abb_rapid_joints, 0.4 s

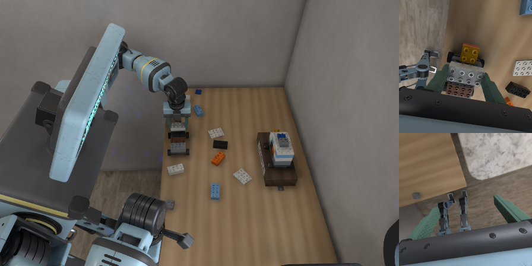R joints 150 52 -91 125 -62 98 -106, 377 -211 295, 0 0 -100, 0 -100 0, 110. L joints 122 92 -100 128 -95 83 -48, 353 428 81, -1 -1 -100, 99 11 -1, 63. Torso joints 362. Base. Camera 502 -498 1066, -4 67 -74, 100 6 0
T_ROB_R: MoveAbsJ [150.4,51.9,-91.3,124.6,-61.8,97.6,-105.5], vmax, fine, tool0;
T_ROB_R: g_MoveTo 110.0;
T_ROB_L: MoveAbsJ [121.8,91.8,-100.2,127.7,-94.7,83.3,-47.7], vmax, fine, tool0;
T_ROB_L: g_MoveTo 62.8;
Set_torso [362.4];
Set_base [0.0,0.0,0.0];

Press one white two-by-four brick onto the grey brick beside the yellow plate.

T_ROB_R: MoveAbsJ [150.4,51.7,-91.3,124.5,-61.8,97.6,-105.5], vmax, fine, tool0;
T_ROB_L: MoveAbsJ [120.6,92.0,-100.9,127.2,-95.7,81.6,-48.7], vmax, fine, tool0;
T_ROB_L: g_MoveTo 52.8;
